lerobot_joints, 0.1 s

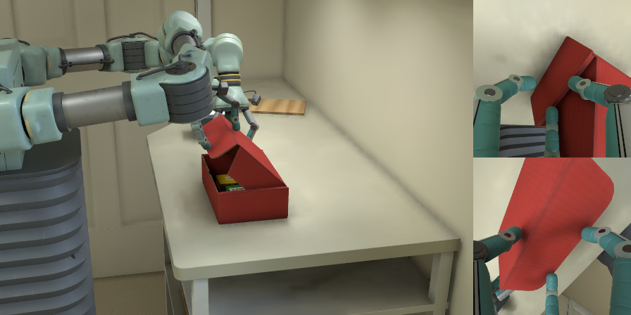R joints 97 14 -80 101 -142 124 45, 509 -5 170, 29 -2 -96, -96 4 -29, 87, tips 0 -52 147, 44 25 146, -45 26 146. L joints 85 31 -79 76 -113 101 -19, 586 127 84, -1 -33 -94, 84 -51 17, 49, tips 0 32 146, 28 -16 146, -28 -16 146. Torso joints 334. Base. Camera 233 -1327 641, 22 90 -37, 97 -24 0
{"right_j1.pos": 96.9, "right_j2.pos": 13.7, "right_j3.pos": -80.4, "right_j4.pos": 100.9, "right_j5.pos": -141.8, "right_j6.pos": 124.1, "right_j7.pos": 44.7, "right_grip.pos": 61, "right_thumb_x.pos": 0.0, "right_thumb_y.pos": -51.6, "right_thumb_z.pos": 147.0, "right_index_x.pos": 43.9, "right_index_y.pos": 25.4, "right_index_z.pos": 146.4, "right_middle_x.pos": -44.9, "right_middle_y.pos": 25.6, "right_middle_z.pos": 146.5, "left_j1.pos": 85.2, "left_j2.pos": 30.6, "left_j3.pos": -78.8, "left_j4.pos": 76.2, "left_j5.pos": -113.4, "left_j6.pos": 101.4, "left_j7.pos": -19.0, "left_grip.pos": 34, "left_thumb_x.pos": 0.0, "left_thumb_y.pos": 32.3, "left_thumb_z.pos": 146.3, "left_index_x.pos": 28.3, "left_index_y.pos": -16.4, "left_index_z.pos": 146.2, "left_middle_x.pos": -27.9, "left_middle_y.pos": -16.4, "left_middle_z.pos": 146.1, "t1.pos": 334.1, "forward.pos": 0.0, "left.pos": 0.0, "turn_left.pos": 0.0}

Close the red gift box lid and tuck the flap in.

{"right_j1.pos": 95.7, "right_j2.pos": 14.7, "right_j3.pos": -84.1, "right_j4.pos": 107.9, "right_j5.pos": -148.9, "right_j6.pos": 120.5, "right_j7.pos": 52.4, "right_grip.pos": 61, "right_thumb_x.pos": 0.0, "right_thumb_y.pos": -51.5, "right_thumb_z.pos": 147.0, "right_index_x.pos": 44.9, "right_index_y.pos": 25.4, "right_index_z.pos": 146.4, "right_middle_x.pos": -44.8, "right_middle_y.pos": 26.0, "right_middle_z.pos": 146.6, "left_j1.pos": 84.8, "left_j2.pos": 30.4, "left_j3.pos": -79.0, "left_j4.pos": 76.4, "left_j5.pos": -113.8, "left_j6.pos": 100.9, "left_j7.pos": -18.5, "left_grip.pos": 35, "left_thumb_x.pos": 0.0, "left_thumb_y.pos": 32.8, "left_thumb_z.pos": 146.9, "left_index_x.pos": 28.1, "left_index_y.pos": -16.3, "left_index_z.pos": 146.1, "left_middle_x.pos": -28.6, "left_middle_y.pos": -16.1, "left_middle_z.pos": 146.8, "t1.pos": 334.2, "forward.pos": -0.1, "left.pos": 0.0, "turn_left.pos": 0.0}
